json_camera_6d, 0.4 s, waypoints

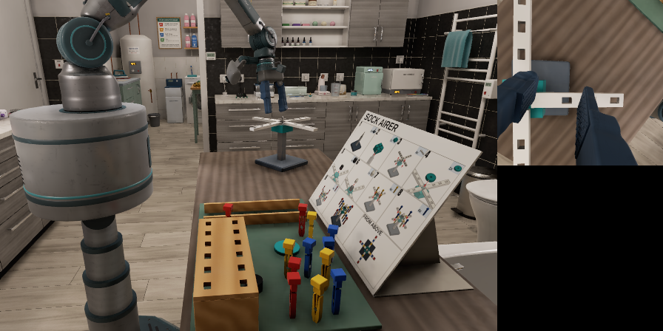R 75 -198 1220, 9 99 4, -88 10 -46, 48. Base. Camera 413, -1 -95 -31
{"arm": {"position": [0.075, -0.198, 1.220], "rotation": [0.458, -0.005, -0.889, -0.884, 0.103, -0.456], "gripper": 0.048}, "base": [0.000, 0.000, 0.000]}

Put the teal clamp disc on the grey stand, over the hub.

{"arm": {"position": [0.071, -0.145, 1.084], "rotation": [0.146, 0.103, -0.984, -0.987, -0.049, -0.152], "gripper": 0.065}, "base": [0.000, 0.000, 0.000]}
